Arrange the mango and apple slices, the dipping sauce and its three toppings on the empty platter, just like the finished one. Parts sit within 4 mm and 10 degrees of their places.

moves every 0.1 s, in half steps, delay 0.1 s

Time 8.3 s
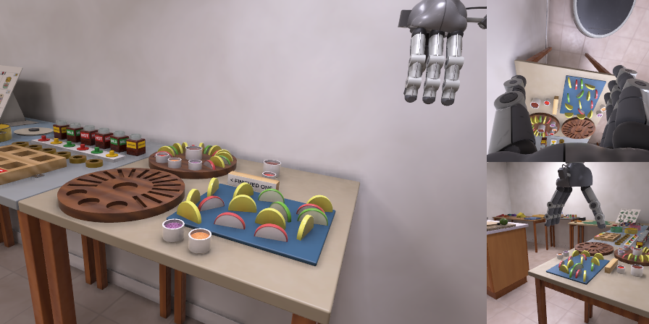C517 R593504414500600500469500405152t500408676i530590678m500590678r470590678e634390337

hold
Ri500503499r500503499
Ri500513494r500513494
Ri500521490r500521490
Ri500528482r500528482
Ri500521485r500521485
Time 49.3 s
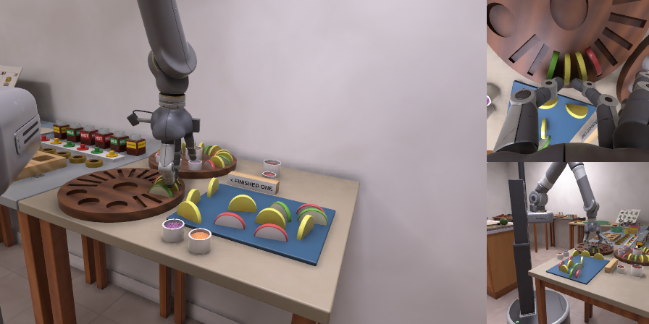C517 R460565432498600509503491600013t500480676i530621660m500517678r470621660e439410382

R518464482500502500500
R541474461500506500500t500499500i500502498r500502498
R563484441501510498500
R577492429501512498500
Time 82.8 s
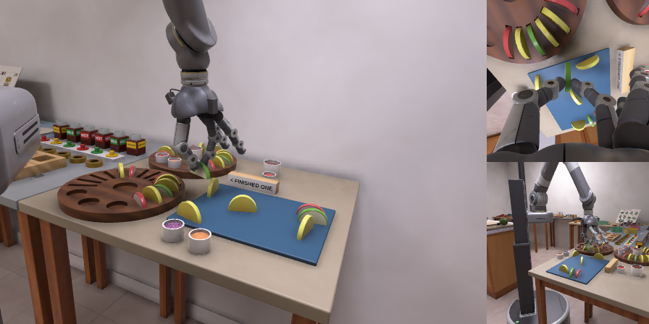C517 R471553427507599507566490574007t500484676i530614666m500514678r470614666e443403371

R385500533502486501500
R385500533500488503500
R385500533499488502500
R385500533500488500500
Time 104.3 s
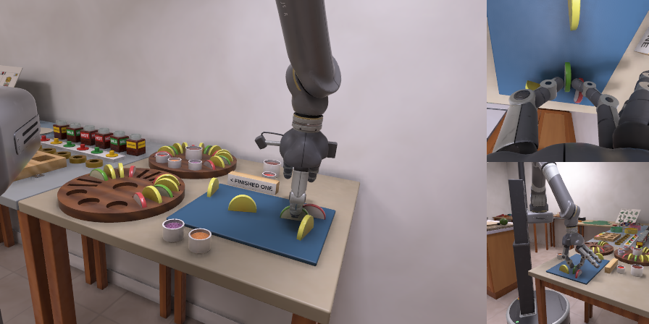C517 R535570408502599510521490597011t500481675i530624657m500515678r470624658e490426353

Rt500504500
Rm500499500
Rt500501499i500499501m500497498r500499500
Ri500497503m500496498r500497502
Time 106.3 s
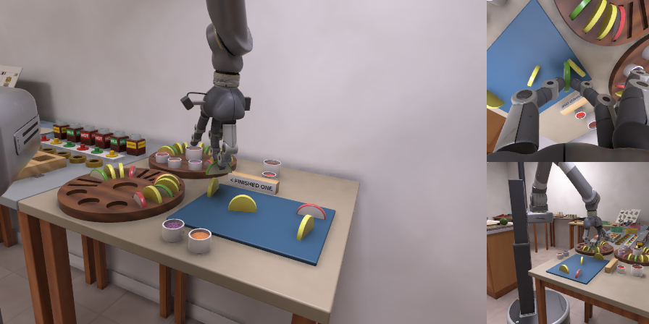C517 R483553436495600508447490584006t500483676i530614666m500513678r470615665e471414363

R387500559500448503500
R388500560500452503500
R390502558500458500500
R395506552501464498500
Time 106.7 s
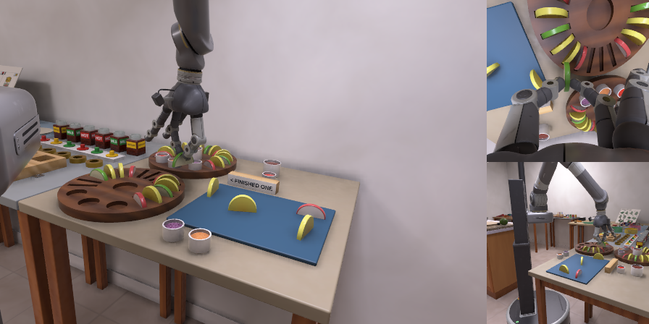C517 R458553449491599506419490558006t500483676i530614666m500513678r470615665e466417374

R406514546502470501500
R440528530502482501500
R471540515502492501500
R492544506
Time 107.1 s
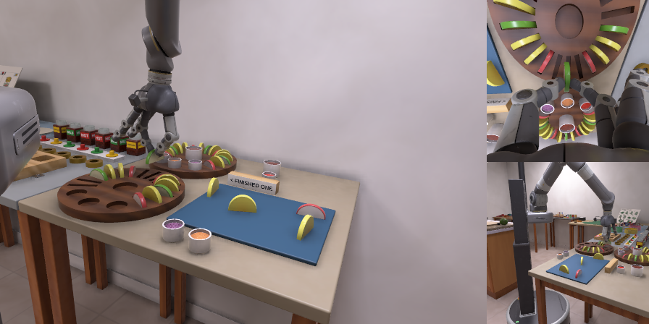C517 R441558457491599504410490542006t500483676i530614666m500513678r470615665e462423384

R500542500
R501526498500500500500e509518511
R501508498
hold
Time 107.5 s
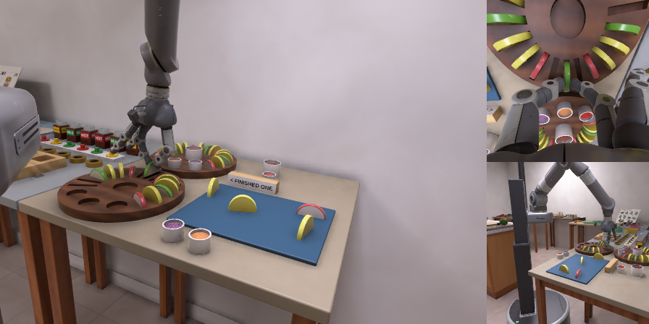C517 R441565458490599504409489541006t500483676i530614666m500513678r470615665e463427386

hold
hold
R498502499
R497506497
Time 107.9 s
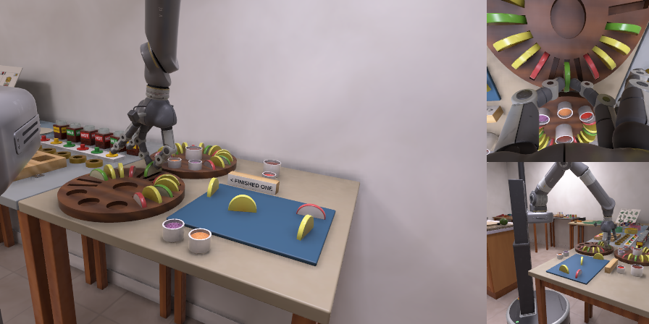C517 R441565457490599504409489541006t500483676i530614666m500513678r470615665e463427386

R497508497
R498508499
R500510500
R500512500
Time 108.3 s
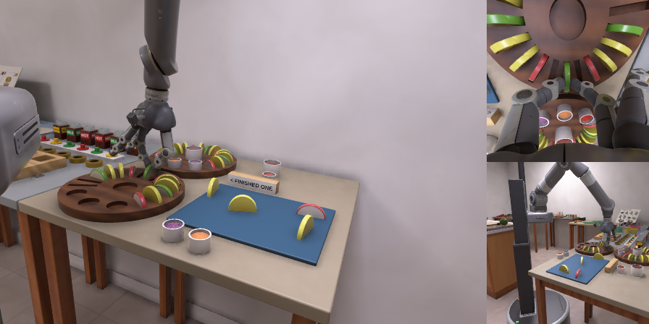C517 R440567457490599504409489541006t500483676i530614666m500513678r470615665e463428387

R500510500
R500506500t500502500i500503498m500497499r500502498
Rt500501500i500501499m500499500r500501499
Rt500499500i500501500m500501500r500501500
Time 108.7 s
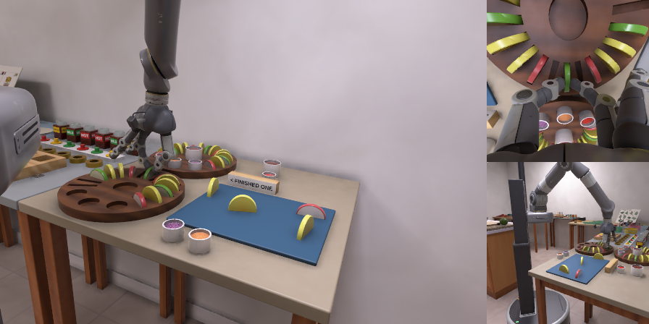C517 R440569457490599504409489541007t500483676i530615665m500513678r470613667e463429388

Rt500498500m500502500
Rt500496500i500499501m500504500
Ri500499501r500501500
Ri500502498m500504500r500502499
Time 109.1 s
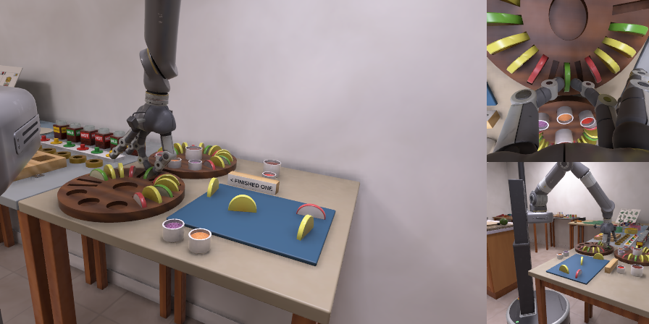C517 R440569457490599504409489541013t500480676i530614666m500516679r470615665e463428388

Rt500499500i500506495r500506495
R500496500r500507494
R500480500i500510492r500507494
R501462498i500509492r500505495
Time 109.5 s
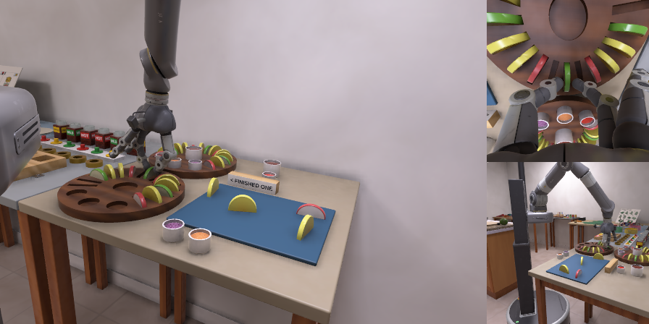C517 R440567457490599504409489541016t500479676i530617664m500519679r470621660e463427387

R515456492i500508493r500503497
R531460482r500502498
R562474464500502500500i500505496
R589486447499504502500
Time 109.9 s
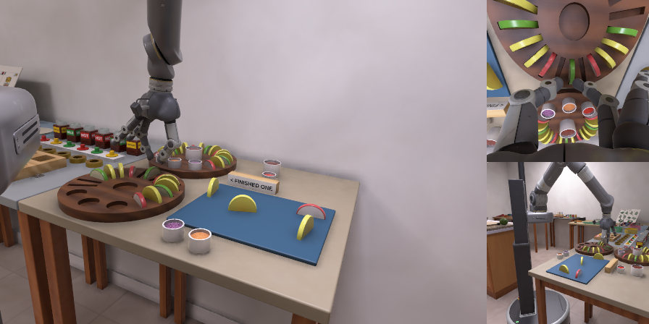C517 R448559453491599505410490542016t500479676i530623658m500519679r470624657e465421380

R604494439499504502500i500501498
R608498437500504500500
R606500438500506500500
R605502435498506499500e545498441
